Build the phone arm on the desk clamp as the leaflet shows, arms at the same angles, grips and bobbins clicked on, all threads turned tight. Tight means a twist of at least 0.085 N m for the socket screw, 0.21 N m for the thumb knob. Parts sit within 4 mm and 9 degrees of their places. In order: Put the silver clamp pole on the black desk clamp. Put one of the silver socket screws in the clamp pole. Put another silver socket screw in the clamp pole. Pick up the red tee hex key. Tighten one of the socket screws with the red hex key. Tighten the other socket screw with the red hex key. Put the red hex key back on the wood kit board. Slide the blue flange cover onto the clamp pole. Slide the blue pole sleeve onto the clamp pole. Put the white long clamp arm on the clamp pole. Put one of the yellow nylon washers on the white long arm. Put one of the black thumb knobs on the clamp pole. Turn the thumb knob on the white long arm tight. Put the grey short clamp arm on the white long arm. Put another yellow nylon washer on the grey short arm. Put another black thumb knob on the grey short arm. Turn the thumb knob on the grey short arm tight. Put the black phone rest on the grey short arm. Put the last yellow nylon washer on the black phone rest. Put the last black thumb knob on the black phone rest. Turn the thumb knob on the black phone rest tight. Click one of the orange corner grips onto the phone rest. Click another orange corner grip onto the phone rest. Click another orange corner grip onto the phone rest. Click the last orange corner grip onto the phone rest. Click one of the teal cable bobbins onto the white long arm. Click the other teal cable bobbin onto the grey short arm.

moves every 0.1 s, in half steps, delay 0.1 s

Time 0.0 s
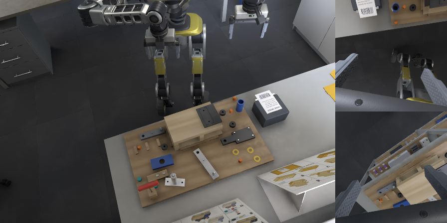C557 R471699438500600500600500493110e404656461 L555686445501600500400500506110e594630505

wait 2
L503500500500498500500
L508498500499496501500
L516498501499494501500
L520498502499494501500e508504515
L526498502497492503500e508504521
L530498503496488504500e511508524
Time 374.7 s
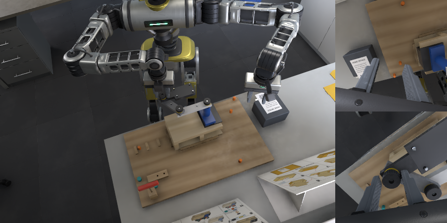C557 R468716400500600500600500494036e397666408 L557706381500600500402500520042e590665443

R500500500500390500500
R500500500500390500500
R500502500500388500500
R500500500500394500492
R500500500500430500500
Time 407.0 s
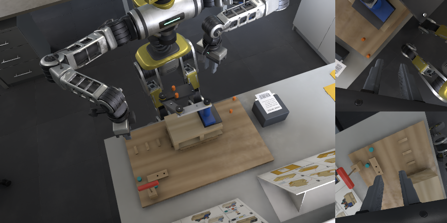C557 R440706353499600500486500599028e382659395 L520708425500600500426500568028e582656463

hold
hold
hold
L501502499
L507516496500498500500
L515532492500494500500
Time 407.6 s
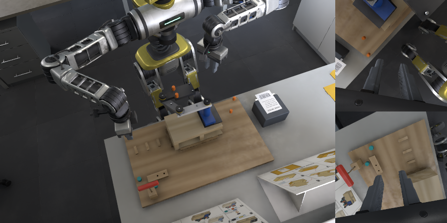C557 R440706353500600500485500599028e383660395 L520709426500600500426500567028e582656463

L526556486500490500500
R500500500 L538576481500486500500
L542588476500484500500
L545594476500482500500
L545596476500482500500e510546507
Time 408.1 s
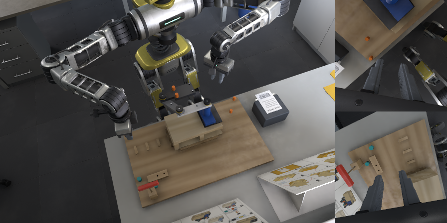C557 R440706353500600500485500599028e383660395 L528725421500600500419500559028e585665465

L546596475499482499500e509542508
L546598475499482499500e506542505
L546596475500482500500
L542588476500484500500
L533582482499488499500
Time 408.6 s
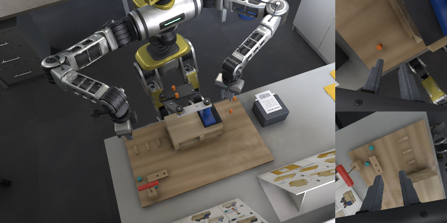C557 R440706352500600500485500599028e383660395 L540751414500600500411500545028e587678466

L522562488499492499500
L513542493
L506520497499498501500
L501506499
hold
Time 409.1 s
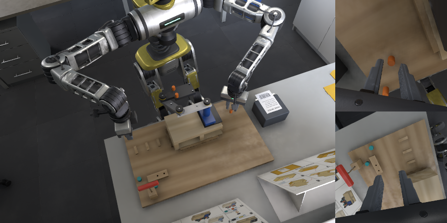C557 R440706352500600500485500599028e383660395 L546766412500600500408500539028e586686466

hold
hold
L500512500
L499524499
L499530501501500499500
L499526501
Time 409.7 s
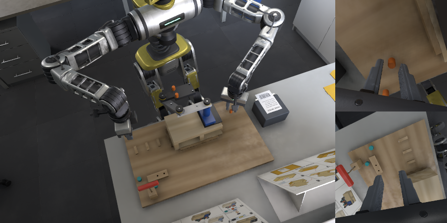C557 R440706353500600500485500599028e383660395 L546768411500600500408500538028e586687465

L500516500
L500506500
L500502500
hold
L500500500500500500472
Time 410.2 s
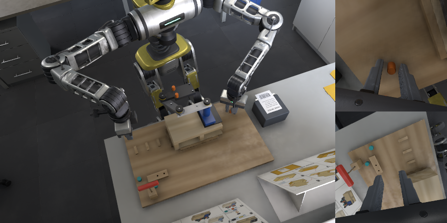C557 R440706353500600500485500599028e383660395 L546773411500600500408500538028e585690465

hold
hold
hold
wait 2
L500486500
L500470500e504478501
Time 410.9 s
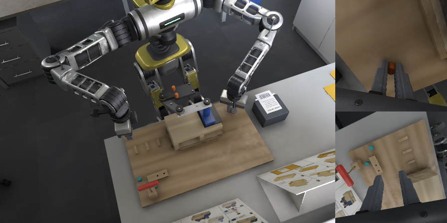C557 R440706353500600500485500599028e383660395 L546772412500600500408500538013e585690465

L493446499e504464498
L486428498500502500500
L470414497500508500500
L455410493500510500500
L440412490500512500500
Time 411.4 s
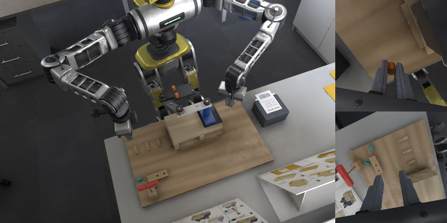C557 R440706353500600500485500599028e383660395 L541754411500600500409500542013e586681465

L432416491501516499500
L428416489501516499500e466454460
L428416489501516501500e465456461
L428416489501516501500e462458464
L429418488500516500500e455456463
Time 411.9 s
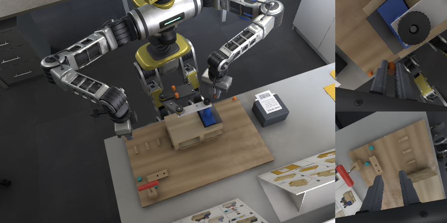C557 R440706352500600500485500599028e383660395 L522731408500600500416500554013e578670455

L428420489500516500500e452460466
L429418488500516500500e448458468
L437432490500514500500e450464472
L446448493500512500500
L463472495
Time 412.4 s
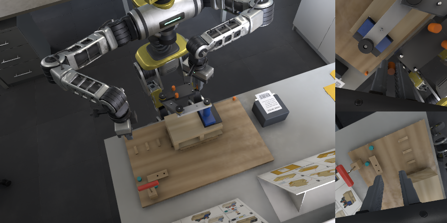C557 R440706353500600500485500599028e383660395 L504711405501600500424501565013e565659446

L479490496500504500500
hold
L499500499
hold
hold
L501506501499500501500
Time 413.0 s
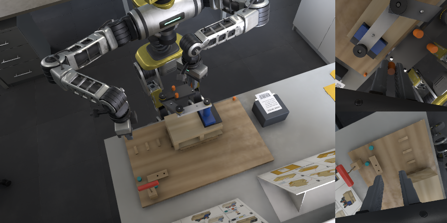C557 R440706353500600500485500599028e383660395 L500708405501600500426501567013e560657444

L500512503
L500524503
L501532501501500501500
L501530501
L500522500
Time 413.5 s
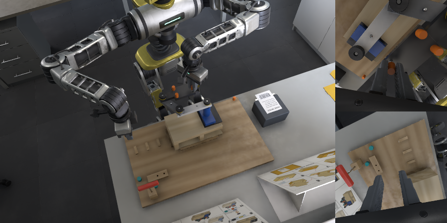C557 R440706353500600500485500599028e383660395 L500714405500600500426500567013e561659444

L500520500
L500520500
L500518500
L500518500
L500518500
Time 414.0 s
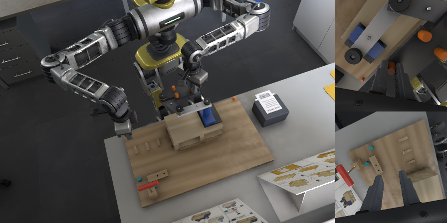C557 R440706353500600500485500599028e383659395 L500717405499600499426500567013e562662443

hold
L501510501
L501504501
L501498501
L501494501
L501492501
hold
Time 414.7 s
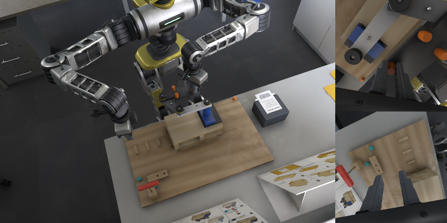C557 R440706352500600500485500599028e382660395 L500717405499600500426499568013e562662443

hold
L501492501500500500515
hold
hold
L500500500
L499492499
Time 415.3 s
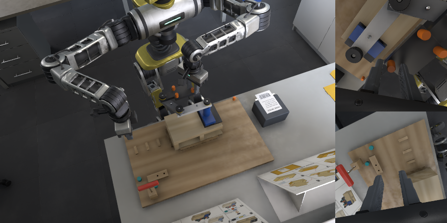C557 R440706353500600500485500599028e383659395 L500716405499600500426500568028e562661443

L500476500
L504464501e502476507
L511462505500498500500
L526480513500494500500
L543514521500492500500
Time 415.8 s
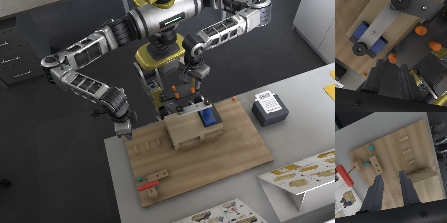C557 R440706353500600500485500599028e383660395 L502709406499600500425500567028e562658445

L557546527500490500500
L565566531500488500500
L566576532500486500500
L567580533500486500500e552534547
L569580532500488500500
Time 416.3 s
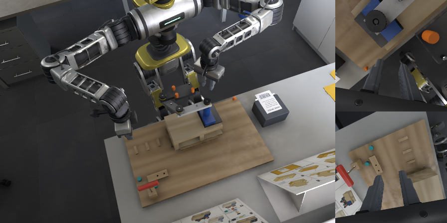C557 R440706353500600500485500599028e382660395 L516721413499600499419500559028e576664454

L569578532500488500500
L567578533501488499500
L567578533501486499500
L569580532500486500500
L569580532500488500500
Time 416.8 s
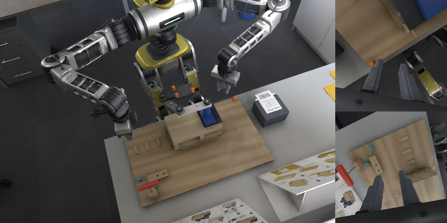C557 R440706352500600500485500599028e383660395 L537745423500600500412500548028e588675468

L563576529500488500500
L555572527500488500500e515524542
L542560520500492500500
L527544512499496499500
L514526505499498499500
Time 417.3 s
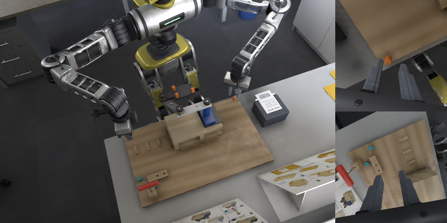C557 R440706353500600500485500599028e383660395 L550763429499600500408499540028e594683481

hold
L500502500
hold
hold
L500512500
L497524500503498500500
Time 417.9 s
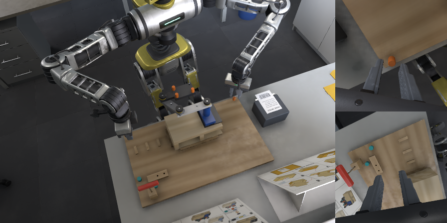C557 R440706353500600500485500599028e383660395 L552766430500600499408500539028e594684482

L497530500
L499526499500500500500
L500516500
L500506500
hold
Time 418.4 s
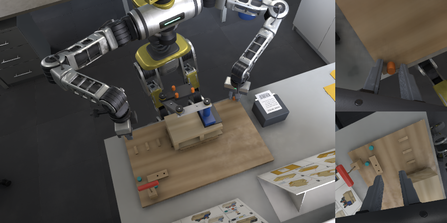C557 R440706353500600500485500599028e383660395 L552773430500600500408500538028e593688481

L500500500500500500472
hold
hold
hold
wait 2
L496490499
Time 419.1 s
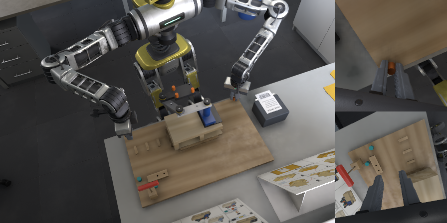C557 R440706353500600500485500599028e383660395 L552773430500600500408500538013e593688481

L491476497500502500500
L479460494500506500500
L463446490500510500500
L447432486500514500500e491468466
L439424483500518500500e483460454
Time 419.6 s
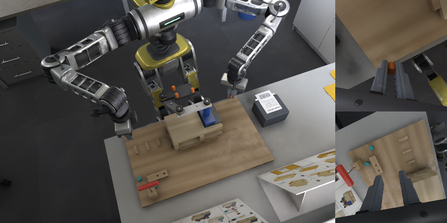C557 R440706353500600500485500599028e383660395 L546763428500600500410500543013e593685479

L434422482500518500500e479464453
L434424482500518500500e476466450
L434424482500518500500
L434424482503518500500
L434420479501518501500
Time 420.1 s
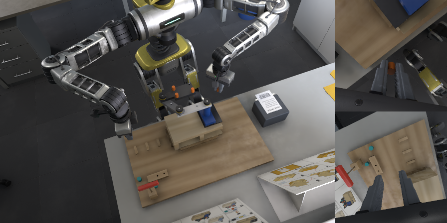C557 R440706352500600500485500599028e383660395 L528742423500600500418500558013e587675466

L433424481500518500500
L434424482500520500500
L434422482500520500500
L434422482500518500500
L436426481500516500500e447456463
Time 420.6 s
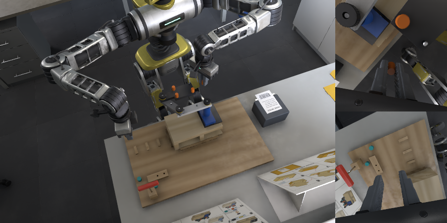C557 R440706352500600500485500599028e383660395 L510720418500600500430500571013e575665453

L443440482500516500500
L453458486500514500500
L469478492499508501500
L483492495499504501500
hold
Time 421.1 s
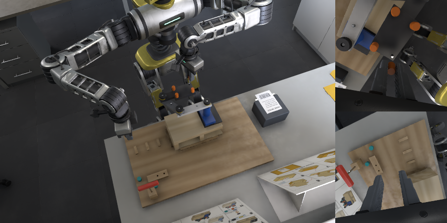C557 R440706352500600500485500599028e383660395 L498708415500600500439500579013e563657445

L499502499
hold
hold
L500506500
L499512501
L499524501
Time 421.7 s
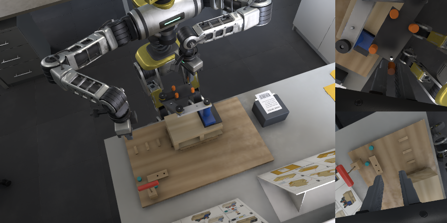C557 R440706353500600500485500599028e383660395 L497709415500600500439500579013e562657445

L499530499
L499528499
L500524500
L501522501
L500520500
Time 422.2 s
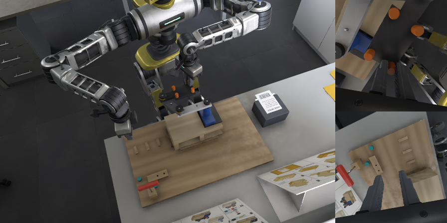C557 R440706352500600500485500599028e383660395 L497716415500600500439500579013e563661444

L500516500
L500520500
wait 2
L500512500
L500506500
L500500500
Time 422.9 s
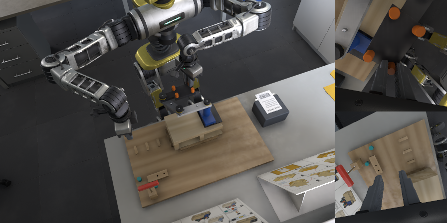C557 R440706353500600500485500599028e383660395 L497717415500600500439500579013e563662444

L500494500
hold
hold
R501506499501484499504 L500494500500500500515
R504512496501466499500 L500492500
R507522490503442497500 L500480500
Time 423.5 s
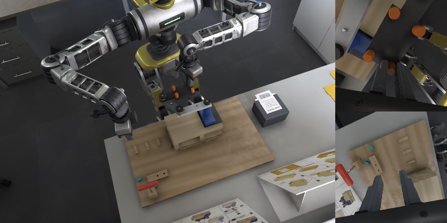C557 R440707352500600500481500598032e383660395 L497717415500600500439500579024e563661444

R510530487504422496500 L503468500e500478506
R508536486505408494500 L513454504500496500500e509470514
R509536484504400493500 L526448508500492500500
R511536486505398494500 L550458514500484500500
R509538484506398497500 L574474518500474500500
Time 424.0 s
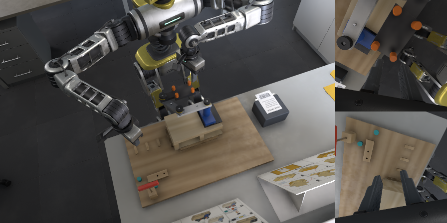C557 R442714349502600505426499568032e386663392 L499708415500600500437500578028e564656447

R509538484507396498500e532504481 L591490520500468500500
R507538484508396500500 L600500523501466499500
R507536484507398501500 L603504525501466499500
R505538483507398501500 L603504525500466500500e562510580
R507538481506396503500 L604504527500464500500e553508583
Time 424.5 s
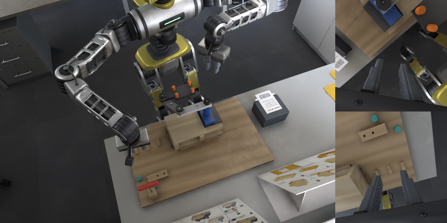C557 R444725345495599512405499469032e394665387 L524704421500600500417500556028e582657463

R505538480504396504500 L604502527501464499500e546512582
R505536480504398507500 L604502524501464499500e541516582
R506536479503398508500 L604504524500466500500e532516580
R508538477502396507500 L603504525500466500500
R508538477500396506500 L603504525501464499500
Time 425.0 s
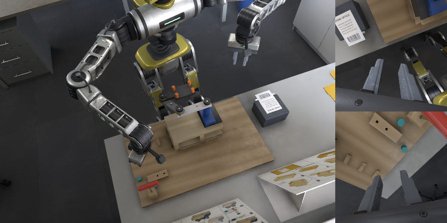C557 R446735339480598505471499404032e403668383 L552705428500600500404500526028e594660486

R509538476499398507500 L603504525501464499500
R511536474496398507500e501506499 L603504525500466500500
R512536476496398507500e493506502 L604504524500466500500
R512536476495398506500e486510503 L603502525501464499500
R513538477494398503500e478512506 L597502523500466497500
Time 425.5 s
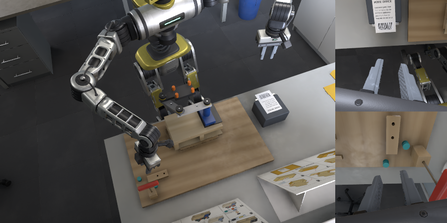C557 R449745333479596482562499422032e404671382 L580706435499600500400499493028e598665503

R515538478494398503500e476512508 L585502520499470499500
R518538478493400502500 L566502515500478500500
R518540478493406502500 L544502511501486499500
R514546480494424500500 L523500505
R511550483494444500500 L507500501500498500500
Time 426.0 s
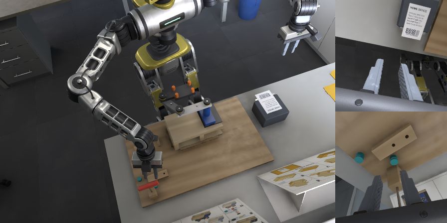C557 R453756327501594467600500503032e399675384 L600706440499600500405500470028e598667510

R508544488497468500500
R505534491499486499500
R503518494499496499500
R500506500
hold
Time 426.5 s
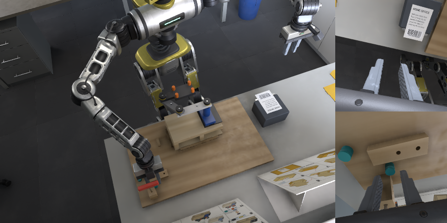C557 R455766323511593466595500531032e400680384 L601706440499600500405499469028e598667510

hold
R500512500
R499524499501500501500
R499528499
R500524500
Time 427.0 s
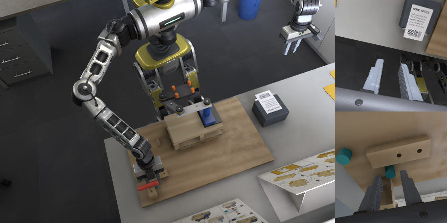C557 R455767324511593466595500531032e401681383 L601706440499600500405500469028e598667510

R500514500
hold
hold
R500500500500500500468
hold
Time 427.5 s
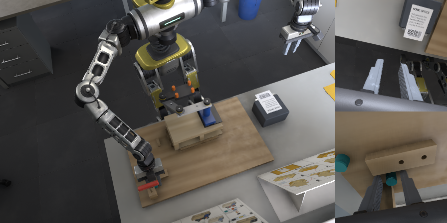C557 R455772323511594466595500531032e403683383 L601706440499600500405500469028e598667510

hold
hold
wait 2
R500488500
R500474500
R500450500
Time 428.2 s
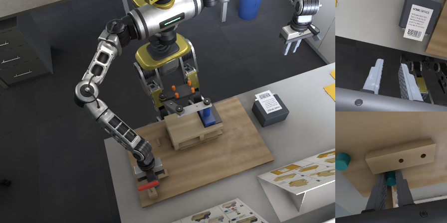C557 R455770323511593466595500531017e402683383 L601706440499600500405500469028e598667510

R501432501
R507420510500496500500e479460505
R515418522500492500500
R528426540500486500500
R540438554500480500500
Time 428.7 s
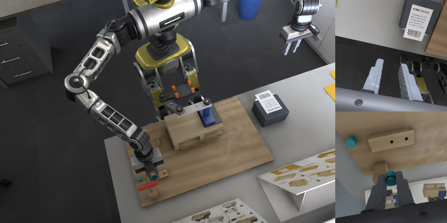C557 R457751327512593466594500535017e397674385 L601706440499600500405500469028e598667510

R549448565501474501500
R553454575501472501500
R556456578500472500500
R556456578500470500500e506476500
R557456579500470500500
